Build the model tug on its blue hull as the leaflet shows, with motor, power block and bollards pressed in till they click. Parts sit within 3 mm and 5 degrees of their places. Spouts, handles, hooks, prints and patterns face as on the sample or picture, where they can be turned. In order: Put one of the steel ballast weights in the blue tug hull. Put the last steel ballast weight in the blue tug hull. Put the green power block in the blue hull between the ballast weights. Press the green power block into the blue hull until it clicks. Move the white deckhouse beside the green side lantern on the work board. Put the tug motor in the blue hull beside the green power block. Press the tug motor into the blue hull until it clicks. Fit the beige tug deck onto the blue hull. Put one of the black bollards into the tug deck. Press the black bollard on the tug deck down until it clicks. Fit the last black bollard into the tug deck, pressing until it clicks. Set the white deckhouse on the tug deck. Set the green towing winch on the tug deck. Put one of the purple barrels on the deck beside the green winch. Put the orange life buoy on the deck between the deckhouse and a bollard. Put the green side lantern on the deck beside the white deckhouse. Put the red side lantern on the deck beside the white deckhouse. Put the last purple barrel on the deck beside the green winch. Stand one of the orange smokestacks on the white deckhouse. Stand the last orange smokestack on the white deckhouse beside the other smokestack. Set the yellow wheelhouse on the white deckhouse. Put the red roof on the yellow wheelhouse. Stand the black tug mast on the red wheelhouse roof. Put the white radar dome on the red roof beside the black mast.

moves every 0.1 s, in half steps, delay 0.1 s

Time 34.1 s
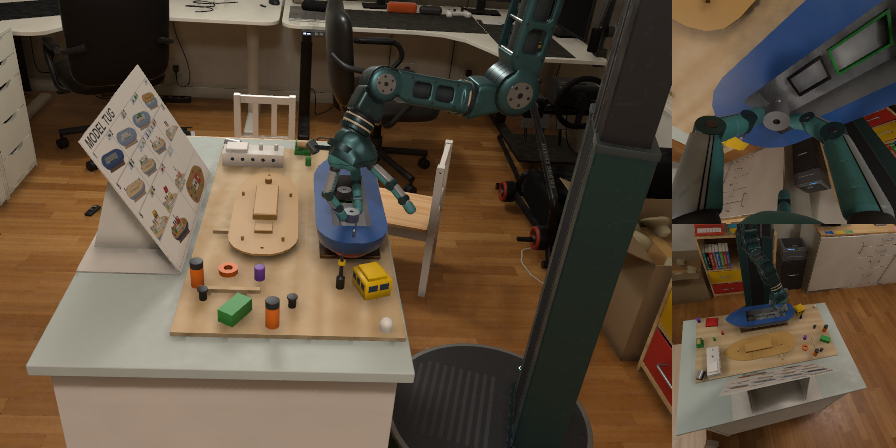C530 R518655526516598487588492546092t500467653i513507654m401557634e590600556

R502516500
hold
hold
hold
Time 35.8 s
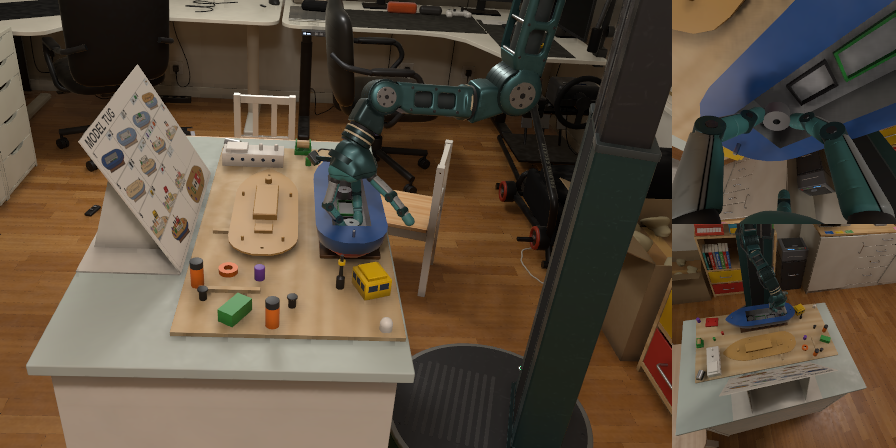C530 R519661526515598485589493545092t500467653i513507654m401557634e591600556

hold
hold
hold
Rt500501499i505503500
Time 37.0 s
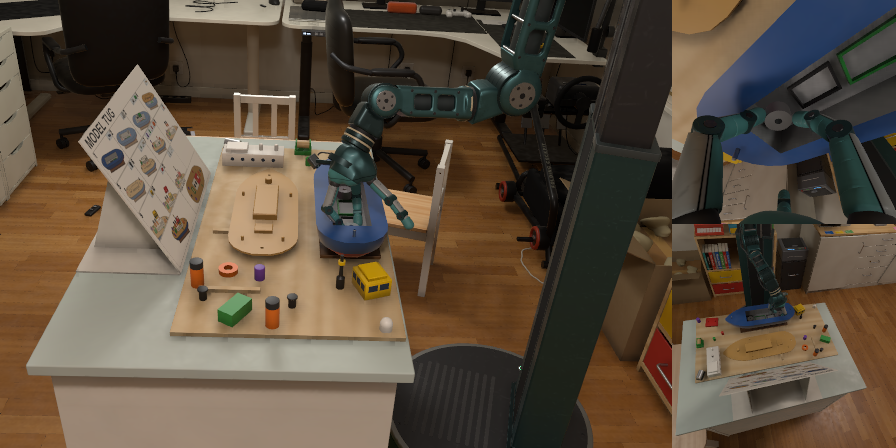C530 R519663526515598485589494545095t500468652i517510654m401557634e590600556

hold
R500502500t500501500i498499500
Ri497498500
Rt500495500i502501500
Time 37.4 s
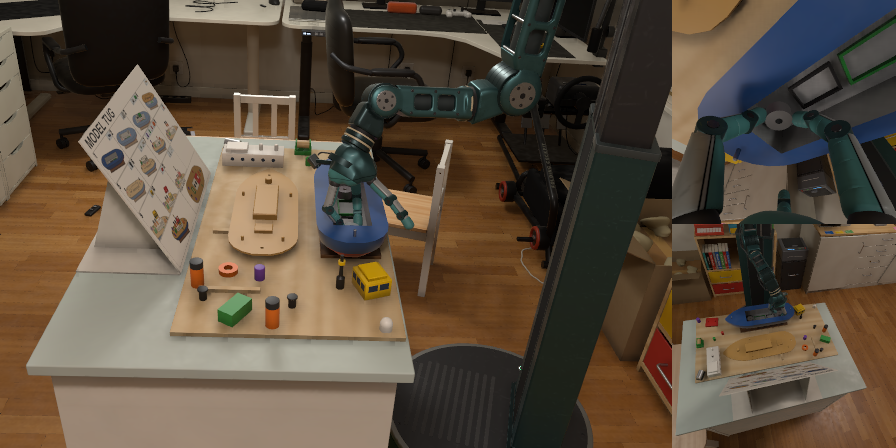C530 R519663526514598485589494545094t500468653i517510655m401557634e590600556

Rt500492500i505503500
Rt500489500i504503499
R498500500t500489501i504502500
Ri501501500
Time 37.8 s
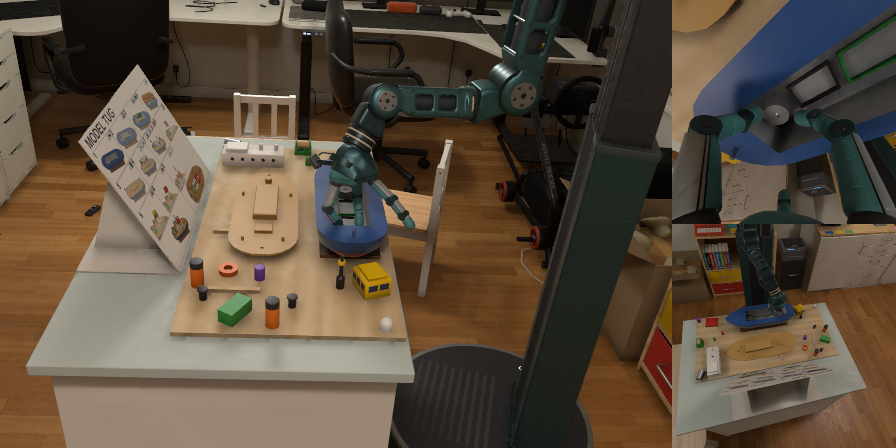C530 R519663527515598485589494545101t500462652i521512654m401557634e591600556

Rt500495502
Rt500500501i499500500
Rt500506501
Rt500511499
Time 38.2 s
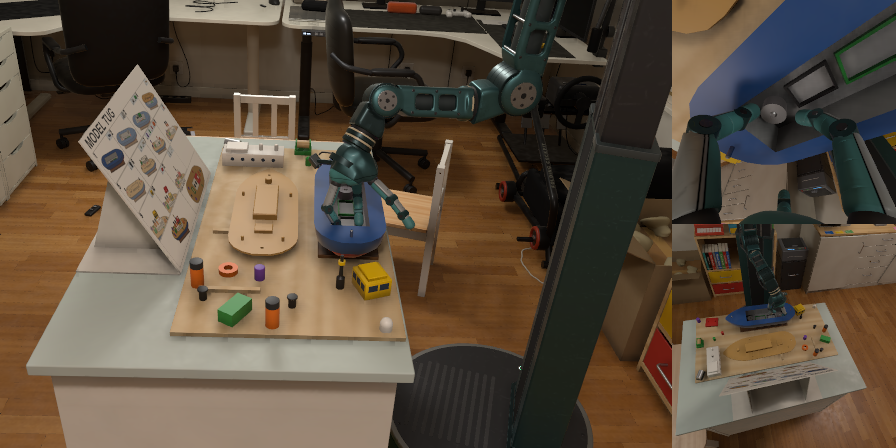C530 R519663527514598485589494545103t500460654i521512654m401557634e591600556

Rt500513498
Rt500507497
Rt500502497
Rt500496498
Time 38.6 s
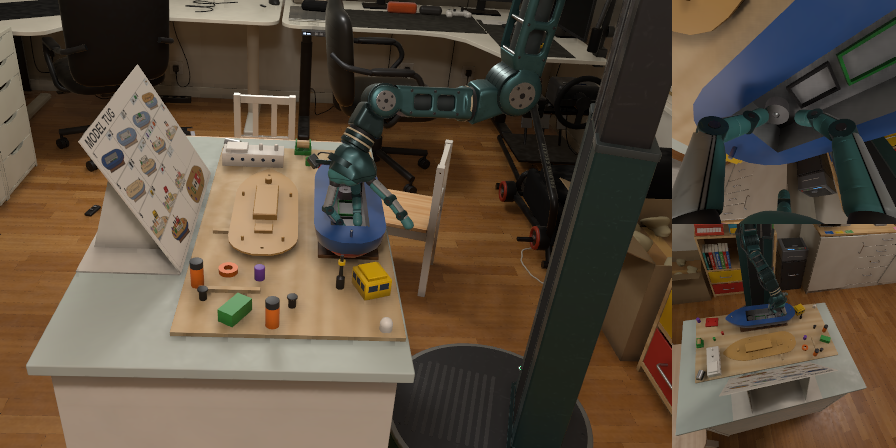C530 R518663526514598485589494545095t500471652i521512654m401557634e590600556

Rt500491500
Rt500493502
R498494500i501500499
R498484500t500500501
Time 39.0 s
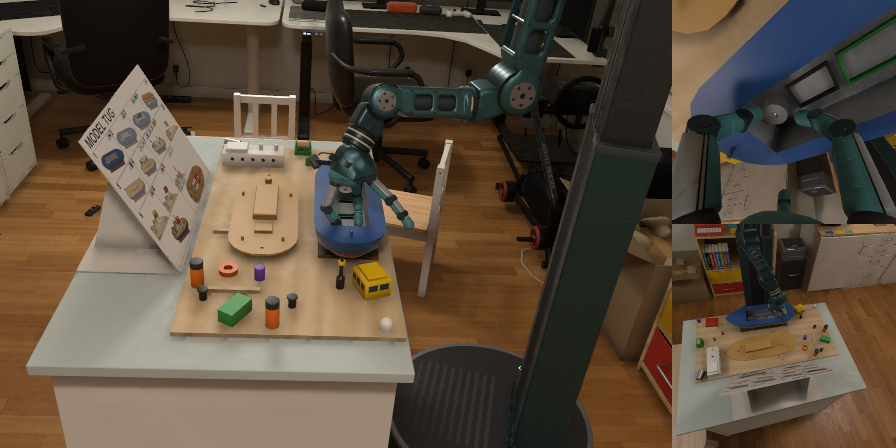C530 R519663526515598485589493545101t500463652i521512654m401557634e591600556

R500470500i501501499
R500456500
R500454500i501500499
R500464500
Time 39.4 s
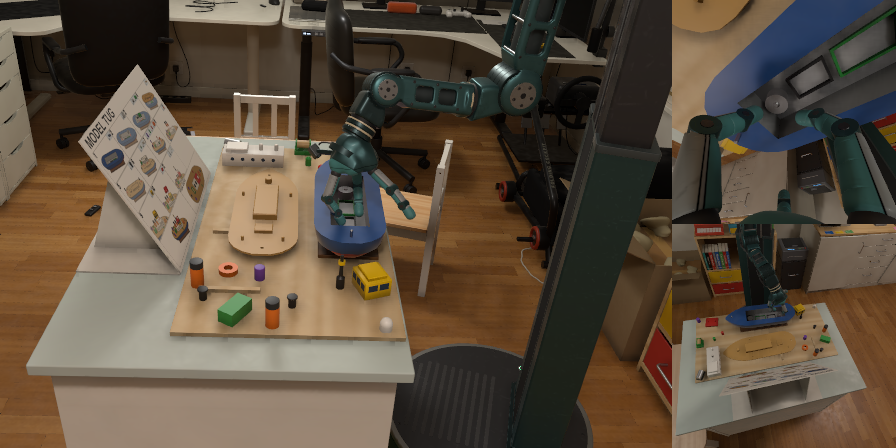C530 R519656526514598485589494545101t500463652i522512653m401557634e591600556

R500480500
hold
hold
R500500500
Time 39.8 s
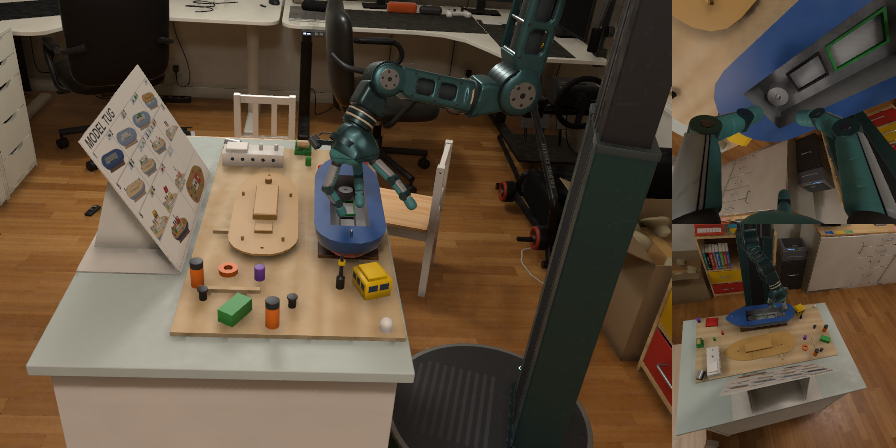C530 R519652526515598485589494545101t500463652i522513652m401557634e591600556

hold
R496498496t500494500i515509500m531482519
R489496489m536479519
R478490476502496502500
R463484461502490502500m517490504
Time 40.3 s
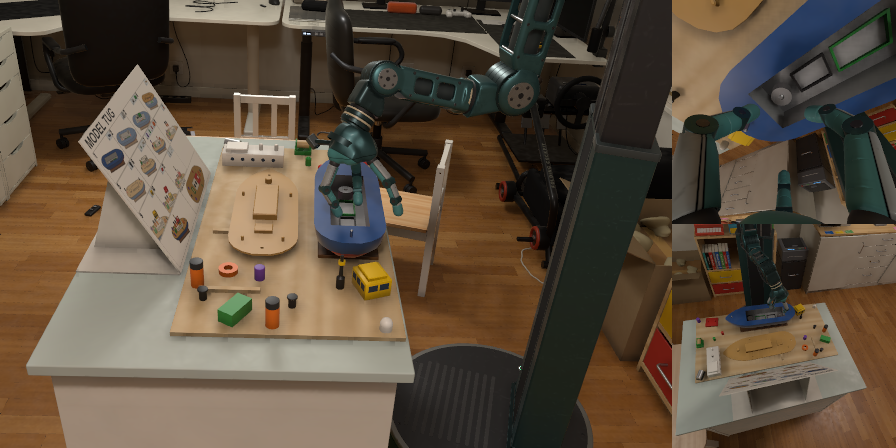C530 R517652525514598485589494545092t500458652i534520653m429541651e589600556

R449476445503484506500m512493501
R438470434503478508500m510494500
R430468425503472510500m510494500
R427466423503470510500m510494500
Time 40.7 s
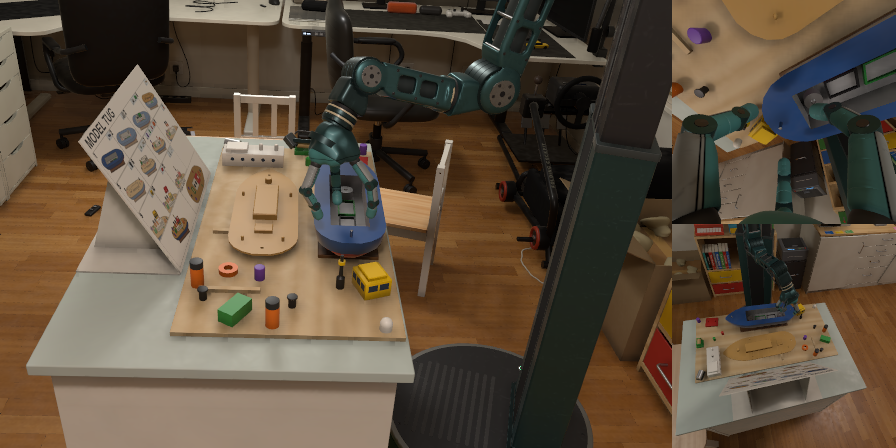C530 R506647514512599489583496556083t500457653i537521653m445532653e578598551

R429466423503470510500m510494500
R429466423503470510500m510494500
R428466425503472512500m510494500
R428466425503472512500t500503499i496498499m503498499
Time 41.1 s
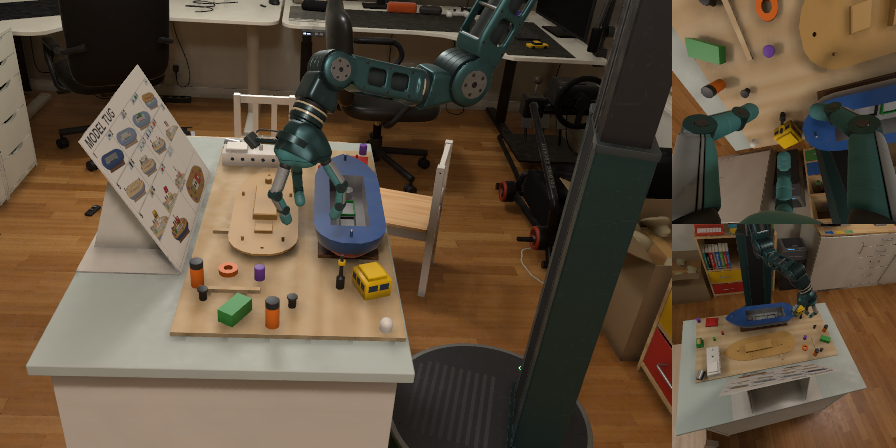C530 R491640498507600494569500572074t500457653i537521653m456525653e561591542

R430468425503472510500t500510498i487493497m510495498
R434468430503472510500t500499500i501500500m503498500
R441472438501478508500
R452478450501486506500
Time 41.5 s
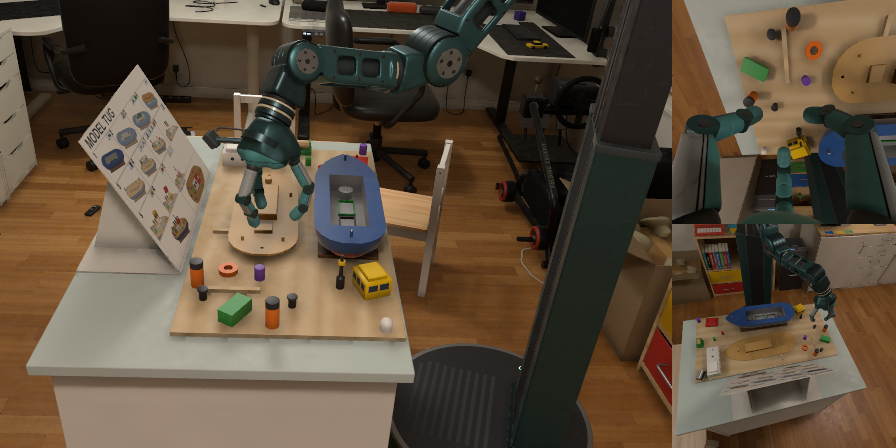C530 R477633483500600498553502585062t500461652i532518652m464521652e546579531

R465484465
R478488478500498502500
R489494489
hold
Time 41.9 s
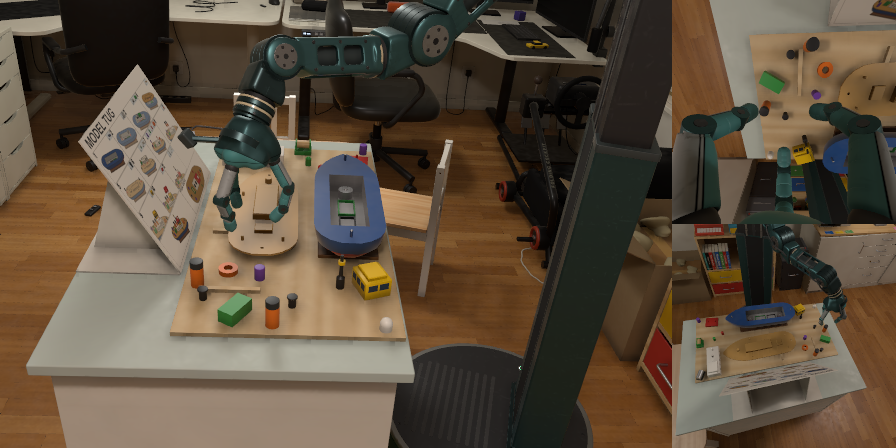C530 R470630476499600498550502587069t500457652i537521652m463521652e538569525

R500500500
hold
R500500500
R500504500
R500514500e500514500
R500528500e500530500
